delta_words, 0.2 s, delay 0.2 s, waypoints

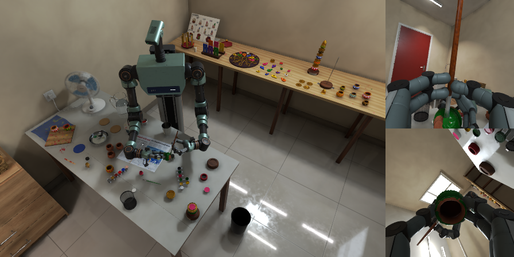R -225 1192 897, 99 2 -15, 9 69 72, 37, tips 0 -27 146, 12 27 147, -12 27 146. L -167 1107 905, -86 -37 -36, -36 -8 93, 0, tips 0 10 129, 12 -7 131, -12 -8 130. Base. Camera 1377, -3 72 69, 100 3 0

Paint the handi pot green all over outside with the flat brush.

R right 0 tipnear 48 ccw 1 tipleft 7 close 14t500515495i500489497m500487497 L left 1 up 2 near 6 tipaway 2 close 1t500484489i500515490m500512492 B500499500
